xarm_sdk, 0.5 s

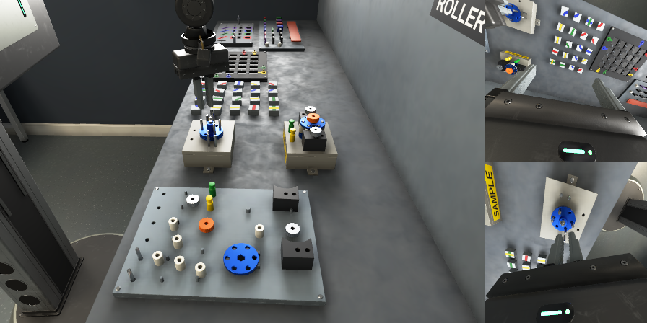R 503 12 114, 0 0 -100, -92 -39 0, 12. L 590 230 331, 0 0 -100, 0 100 0, 110. Base. Camera 573 -646 449, 2 79 -62, 100 -3 -2
right.set_servo_cartesian([503.3, 11.5, 113.7, 180.0, -0.2, -66.9])
right.set_gripper_position(91)
left.set_servo_cartesian([590.5, 229.8, 331.5, -180.0, -0.1, -180.0])
left.set_gripper_position(850)
base.move(0.0, 0.0, 0.0)

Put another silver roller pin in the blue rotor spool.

right.set_servo_cartesian([473.6, -91.6, 139.4, 180.0, -0.1, -74.5])
right.set_gripper_position(111)
left.set_servo_cartesian([590.2, 229.4, 331.8, -180.0, 0.0, -180.0])
base.move(0.1, 0.0, 0.0)
